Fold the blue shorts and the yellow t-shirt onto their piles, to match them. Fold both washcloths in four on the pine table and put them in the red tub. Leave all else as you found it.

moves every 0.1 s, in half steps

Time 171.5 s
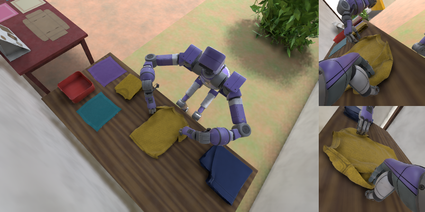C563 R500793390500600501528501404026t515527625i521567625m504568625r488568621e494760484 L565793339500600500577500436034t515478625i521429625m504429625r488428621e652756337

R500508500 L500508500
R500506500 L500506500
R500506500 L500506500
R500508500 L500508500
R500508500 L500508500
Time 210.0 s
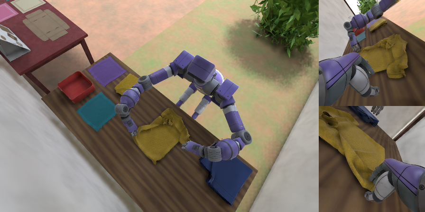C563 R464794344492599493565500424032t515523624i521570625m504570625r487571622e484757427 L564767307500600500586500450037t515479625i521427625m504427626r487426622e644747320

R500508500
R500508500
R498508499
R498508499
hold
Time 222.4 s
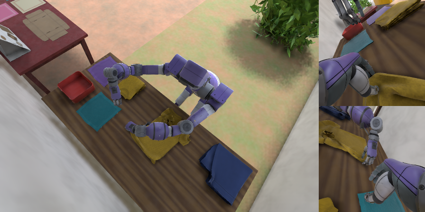C563 R439765392500600500523500403037t515520624i521572626m504572625r487573622e466761460 L465795346502600498579497439031t515476624i521428625m504430625r487431622e554752339

Lm500505500r500506500
L506508495t500497500i500505500m500505500r500506500
L506510495t500496500m500505500r500506500
L506510495t500496500i500505500m500505500r500506500
Lt500496500i500506500m500505500r500506500
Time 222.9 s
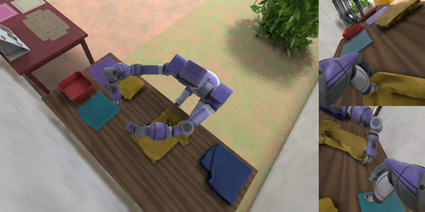C563 R439765392500600500523500403037t515520624i521572626m504572625r487573622e466761460 L466794346502600498579497439022t515471624i521431626m504438625r487440622e555752338

L504510495t500496500m500505500r500506500
L506510493t500496500i500507499m500505500r500506500
L506510493t500496500i500508499m500505500r500506500
Lt500496500m500505500r500506500
L504508495t500496500i500505500m500505500r500506499
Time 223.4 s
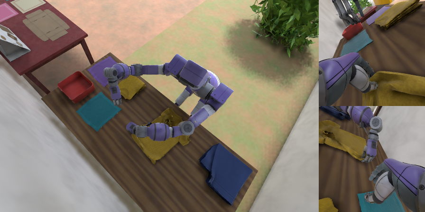C563 R439765392500600500523500403037t515520624i521572626m504572625r487573622e466761460 L467795345502600498579497439009t515466624i521438625m504445625r487449622e555752337

L506508495t500495500i500505500m500505500r500505499
L504510495t500495500i500505500m500505500
L503510497t500495500i500506500m501506500
Lt500494500i500506500
Li500507500
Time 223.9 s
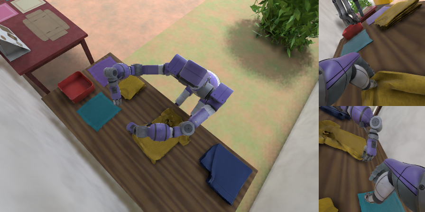C563 R439765392500600500523500403037t515520624i521572626m504572625r487573622e466761460 L467794345502600498579497439002t516463626i521443627m504450627r487453621e556752336

Lt500498499i500508499m500502499
Li500510497
Lt500487496m500505497
Lt502473490i499514494m501509495
Lt504462483i498520491m501512494
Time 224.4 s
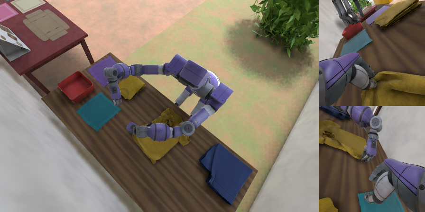C563 R439765392500600500523500403037t515520624i521572626m504572625r487573622e466761460 L467794345502600497579496439000t516463625i523447626m504449626r487453621e556752336

L501510498t504461481i497522490m501513493
hold
Li499523489m502513493
hold
L500508500502500501500
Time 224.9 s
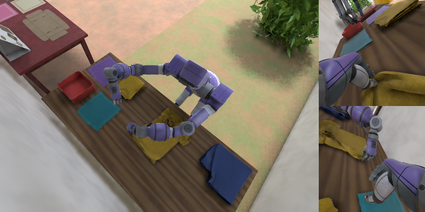C563 R439765392500600500523500403037t515520624i521572626m504572625r487573622e466761460 L467794345502600498579497439000t516461625i521446626m503450626r487453621e556752336

L501498496503500503500
L500488494503500505500
L499474489503500509500t503463481
L500464485506500514500
L504468480508498517500
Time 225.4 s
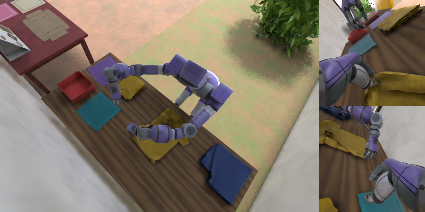C563 R439765392500600500523500403037t515520624i521572626m504572625r487573622e466761460 L467788342494600502579506439000t517460625i521445627m503451626r487453621e559752333

L507476475508498517500
L510478467509496517500
L513480462511496518500
L516486459511496520500
L518490460511496520500
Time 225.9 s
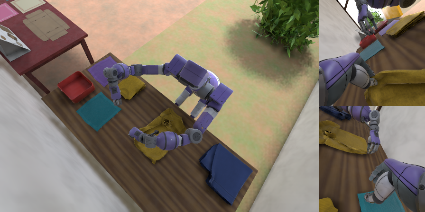C563 R439765392500600500523500403037t515520624i521572626m504572625r487573622e466761460 L470783333476597510579525443000t517460625i521445627m503451626r487453621e568757326

L520496462511498518500
L520504468511500518500
L521512471513500519500
L522520469514500517500e534532489
L522526469512500516500e531534495
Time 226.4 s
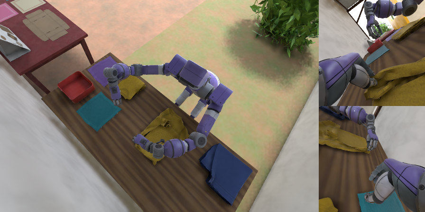C563 R439765392500600500523500403037t515520624i521572626m504572625r487573622e466761460 L475785324460589520573545448000t517459625i521445627m503451626r487453621e578765322

L523532473512500516500e529540500
L518528480511500514500
L513522485508500509500
L506512493
hold
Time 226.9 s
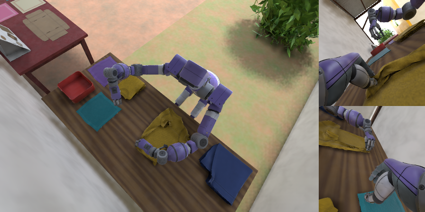C563 R439765392500600500523500403037t515520624i521572626m504572625r487573622e466761460 L478791320452584526569554451000t517459625i521445627m503451626r487453621e582773322

L500502500500500500500
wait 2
L497500503
L491500508498500499500
L486502513497498497500
L483502514495498494500
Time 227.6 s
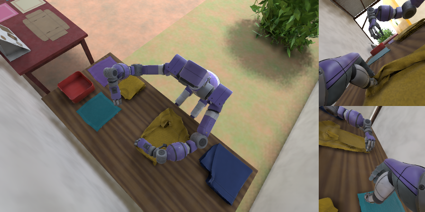C563 R439765392500600500523500403037t515520624i521572626m504572625r487573622e466761460 L477791322453585525569553451000t517459625i521445627m503451626r487453621e581773323

L485500510
L489500507498500499500
L495500503498500499500
hold
L500500500
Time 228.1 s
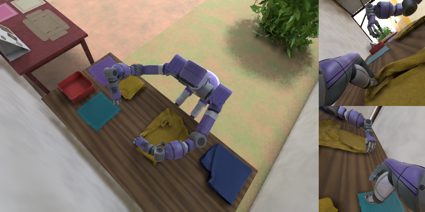C563 R439765392500600500523500403037t515520624i521572626m504572625r487573622e466761460 L474791323455586523570550450000t517459625i521445627m503451626r487453621e579771323

hold
hold
hold
L500500500499500498500t503465482i498524489
L500500500497500495500t501476488i499515493m502504496r500494501
L500498500497500495500t499499497i500498498m500489500r499483502
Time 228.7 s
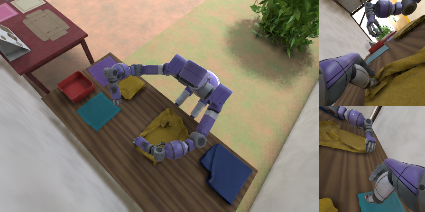C563 R439765392500600500523500403037t515520624i521572626m504572625r487573622e466761460 L475791323457587522571548449000t517459625i521444627m503449626r487450622e579771323

L500496500496500493500t497515499i499488499m500482499r499480501
L501496498494500492500t497519500i500484500m501484500r501487500
L502498499494500492500t498519501i500486500m501487500r501492499
L502500499495500490500t500508500i500494499m501494500r501495499
L503498497491502487500t500502500i500500499m500498500
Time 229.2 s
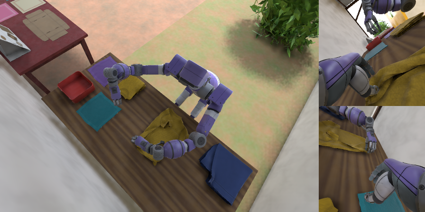C563 R439765392500600500523500403037t515520624i521572626m504572625r487573622e466761460 L475791323464592517575539447033t515477624i521429625m504430625r488431622e578767323

L507500492490500485500
L512500489488500484500
L517502486486500483500
L517500484486500483500
L517500484490500485500
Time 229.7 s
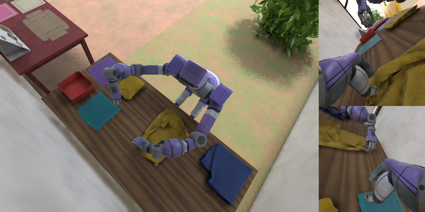C563 R439765392500600500523500403037t515520624i521572626m504572625r487573622e466761460 L480791319479597507580521443032t515477624i521430625m504430625r488430621e576761322

L518498482491498487500
L522500482493498489500
L525498480494498492500
L522498482494496492500e514484489
L519498485494496492500
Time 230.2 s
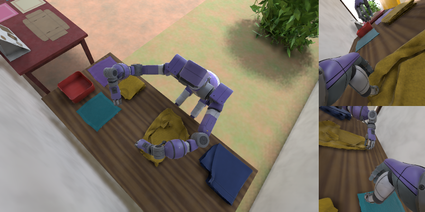C563 R439765392500600500523500403037t515520624i521572626m504572625r487573622e466761460 L486791314488599500582510444032t515477624i521430625m504430625r488430621e579757319

L513496491496492493500
L508494500498488493500
L508482509498482493500
L511474514498478493500
L514464517500476494500
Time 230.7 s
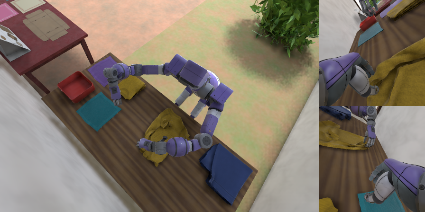C563 R439765392500600500523500403037t515520624i521572626m504572625r487573622e466761460 L489786315495600496591503458032t515477624i521430625m504430625r488430621e582754317

L515460519500476494500
L514464517499480496500
L509474511499488498500
L505488506501494498500
L501496502
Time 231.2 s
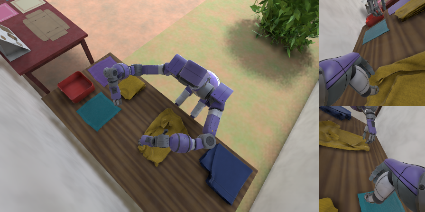C563 R439765392500600500523500403037t515520624i521572626m504572625r487573622e466761460 L492779318498600495595500470032t515477624i521430625m504430625r488430621e586750315

hold
hold
L498500514500494500500t500503500i500497500m500497500r500496500
L495500530500484500500t500509500i500491500m500491500r500491500
L493500544502476501500t500514500i500486500m500486500r500487500e501492498
L493500552502470499500t500517500i500483500m500483500r500485500e498486499
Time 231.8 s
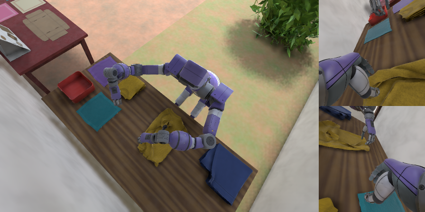C563 R439765392500600500523500403037t515520624i521572626m504572625r487573622e466761460 L491779324499600496598500480047t515484624i521422625m504422626r488422622e586749315

L494500555502468499500t500518500i500483500m500482500r500483500
L497500553502470501500t501516501i500484501m500482500r500485500
L501502554502468501500t500517499i500487500m500483500r500482500
L502500551502468501500
L502500549504468501500i500495498
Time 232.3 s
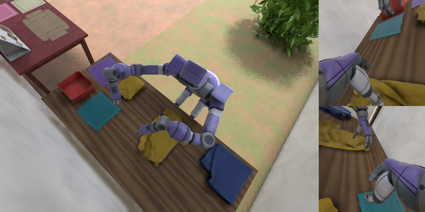C563 R439765392500600500523500403037t515520624i521572626m504572625r487573622e466761460 L490779338500600497599500510096t515510624i521398625m504395626r487395622e584747316

L505502547504468501500
L507502546502468499500i500497499
L510502545502468499500
L512506543502468501500
L513514539500470500500e475494514
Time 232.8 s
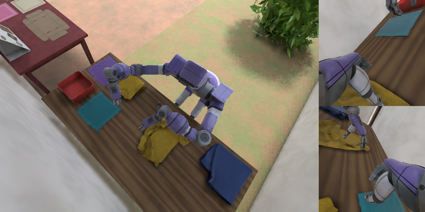C563 R439765392500600500523500403037t515520624i521572626m504572625r487573622e466761460 L493780351500600500592500540096t515512623i521395624m504394626r488394622e577746319

L515528540501470498500
L516538538501470498500
L514538529500476500500
L511528520500482500500
L505514510
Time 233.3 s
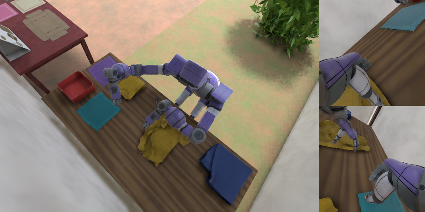C563 R439765392500600500523500403037t515520624i521572626m504572625r487573622e466761460 L496788360500600500579500561096t515512623i521394624m504394626r488394622e571749323

hold
hold
hold
R503500497t500498501i500503500m500503501r501502500 L506498500498500501500
R507500492500498500500 L513496498496500505500
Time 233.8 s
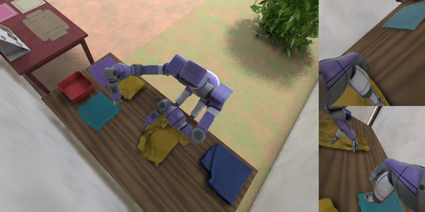C563 R439765392500600500523500403039t515520624i521574626m504574625r487574622e466761460 L497789360499600499579501562096t515512623i521394624m504394626r488394622e571749323

R509502484m500502500r500502500 L520496496493500508500
R512500481500498500500 L525498493491500510500
R514500479498498499500 L529498488493498508500
R515500477498496499500 L530500482496498505500e530496482
R516500475 L533502479497500503500
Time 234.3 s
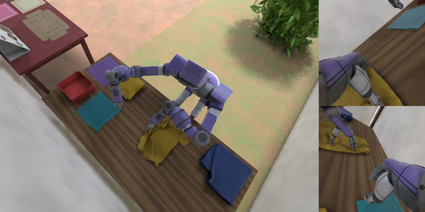C563 R443765386500600499526499403041t514518625i521575626m504575625r487576622e466762457 L504788357492599493578511562096t515512623i521394624m504394626r488394622e577749319

R518500474501498498500 L537502473
R518500474500496500500 L538502470
R519500472500496500500 L538502470500500500500
R519500472500498500500 L536504471499500502500
R518500474500498500500 L531504474e546498485
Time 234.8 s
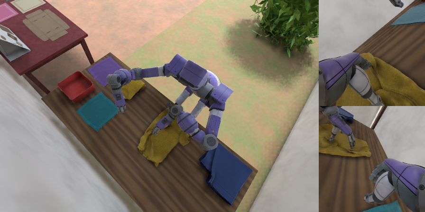C563 R448765379500600500528500404041t514518625i521575626m504575625r487576622e466762451 L515789349490599492578512562096t515512623i521394624m504394626r488394622e590751314

R518500474500496500500 L530504476e543496488
R518502474500496500500 L530506477498500499500e543500488
R519502472 L527508479
R518502474500498500500 L525506480499500502500
R515502477500496500500 L522504482
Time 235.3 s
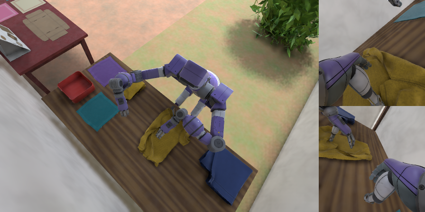C563 R453766372500600500531500405041t514518625i521575626m504575625r487576622e467763446 L522791343489599491578514561096t515512623i521394624m504394626r488394622e602751311

R512502481 L519500485
R509502484500498500500 L514498487
R509502484500498500500 L512494489
R510502482499496502500 L513490485501504498500
R513504479499496504500 L512484481501512496500
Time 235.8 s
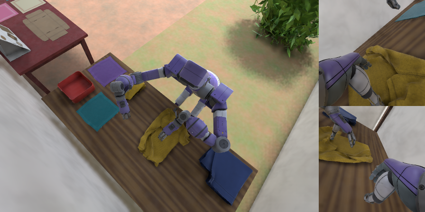C563 R455766367499600500534500406041t514518625i521575626m504575625r487576622e467763442 L526789339490599492579513560096t515512623i521394624m504394626r488394622e609750310

R514504473497496503500 L513468470501518496500
R516504467496496505500 L512454460504520495500
R517504463498496506500 L511446449504522495500e556464502
R517504463498496506500 L510450447504524495500
R514504467498496506500 L507460448501524496500
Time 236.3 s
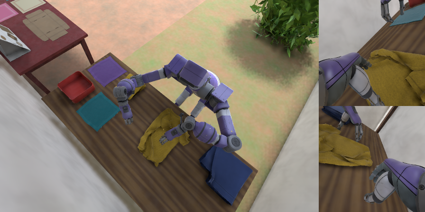C563 R460767358495600498537500407041t514518625i521575626m504575625r487576622e468763436 L529777327493600496590508542096t515512623i521394624m504394626r488394622e623743310

R513504470497496503500 L507472450499524496500
R510506472498496501500 L505478447497526495500
R510506474499496502500 L503484447497528497500
R508504473 L502486444497528497500
R507502475499498502500 L502488444497528497500
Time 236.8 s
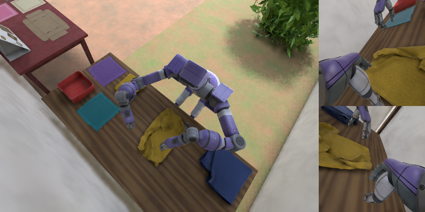C563 R462769350493600497540500408041t514518625i521575626m504575625r487576622e470763430 L530772312496600495598505518096t515512623i521394624m504394626r488394622e629742311

R507504477499496502500 L500490444495528496500
R507504477 L497490441495528496500
R505504476498498501500 L495492440495528496500
R504504478498498501500 L495494440495528496500
R503504482499496502500 L493496438495528496500e468494497
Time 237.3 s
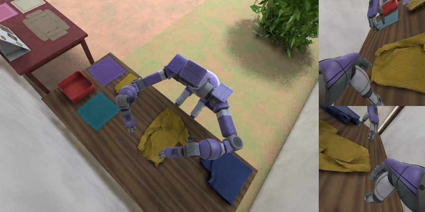C563 R464770344492600496543500410041t514518625i521575626m504575625r487576622e471763425 L529769296498600492600502491096t515512623i521394624m504394626r488394622e624742310

R501502484 L493496438494526498500
R502502486499498502500 L494498448494522498500
R500502492 L496500465497516497500
R499500496 L497500482
hold
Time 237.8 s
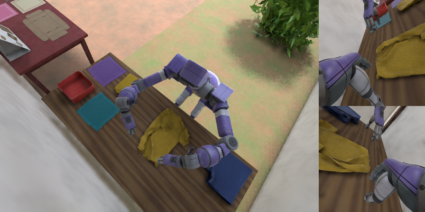C563 R464770341491599495544500410041t514518625i521575626m504575625r487576622e472761422 L528769286498600490597500476096t515512623i521394624m504394626r488394622e616741310

hold
hold
R514502481501500498500t501495500i500504500m500505500r500505500 L487504502500502500500t500490501i500505501m500505499r500505500
R530504461t501490500i500510500m500510500r500510500 L474508505502504501500t500485501i500511501m500511499r500511500
R542510444501500496500t500489500i500511500m500511500r500511500 L464518508504506499500t500485501i500512501m500511500r500511500
R548516435502500494500 L460526509507506498500t500488500i500512500m500513500r500511500
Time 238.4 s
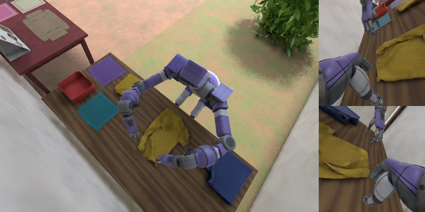C563 R470771334493600496544500410058t515510625i521584626m504583625r487584622e475761416 L523771287498600492597500474079t515498624i521405626m504403625r488403622e612742310

R546524436504500495500 L460534509507506498500t500487500i500511500m500512500r500511500
R541530445504500495500 L464536508504508499500t500494500i500511500m500512500r500511500
R532536455502500494500 L469540505504508499500t500494500i500510500m500511500r500511500
R520540466502500494500 L476544503504506499500t500496500i500504500m500505500r500505500
R514552473 L480550503504504499500t500497500i500504500m500504500r500505500e480516503
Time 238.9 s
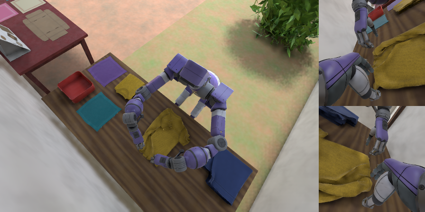C563 R480780320498600499544500410065t515507625i521587626m504587625r487587622e482762406 L514781289499600497595500467052t515487624i521420626m504420625r488419622e601747311

R510558480501500498500 L485554502504502499500t500499500m500501500
R505554489501500498500 L490546499t501493499i500506499m500503499
R502540494 L496534501t500499500i500501500m500501500
R501524498 L500520500i500499500
L500506500
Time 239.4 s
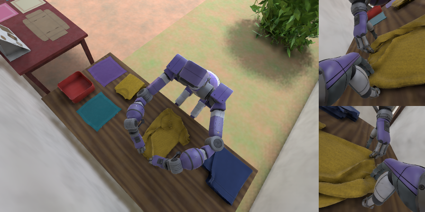C563 R481792317500600500544500410065t515507625i521587626m504587625r487587622e485768404 L512792289500600499594500466046t515483624i521423625m504422625r488421622e599751311

hold
hold
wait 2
R500502500 L500502500
R500506500 L500506500
R500508500 L500508500
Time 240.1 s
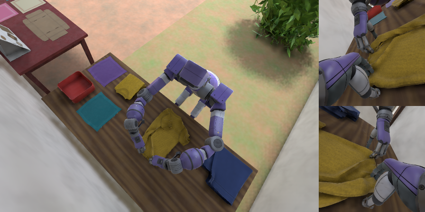C563 R481793317500600500544500410065t515507625i521587626m504587625r487587622e485768405 L512793289500600499594500467047t515484624i521422625m504422625r488421622e599751311

R500508500 L500506500
R499506502 L500506500
R499506502 L500506500
R500508500501500498500 L500506500
R500510500 L500508500
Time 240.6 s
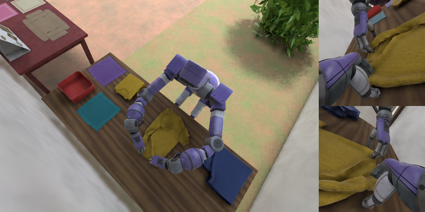C563 R481794317500600499544499410065t515507625i521587626m504587625r487587622e485769405 L512794289499600499594500467047t515484624i521422625m504422625r488421622e599752311

Ri499499500
R498508499 L500508500
hold
Lm500499501
hold
Rm499500501 Li501499500
Ri500497500m500497501r500497500 Lt500497500i501502500m500502500r500503500
Rt500503500i500495500m500495501r500495500 Lt500495500i500505500m500505500r500505500
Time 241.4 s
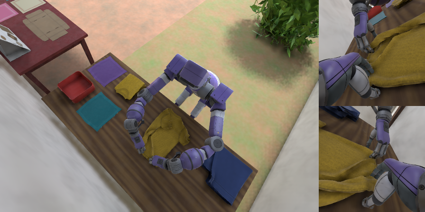C563 R481794317501600499545499411064t515507625i521586625m504585625r487586622e485769405 L512794289499600499594501467045t515483624i521423625m504423625r488423622e599753311

Rm500495500 Lr500505500
Ri500495500m500495500r500495500 Lt500496500i500505500m500505500r500505500
Rt500503499i500495500m500495500r500495500 Lt500496500i500505500m500505500r500506500
R499508502i500495500m500495500r500495500 Lt500496500r500506500
Rt500503500i500495500m500495500r500495500 Lt500496500i500504500m500504500r500506500
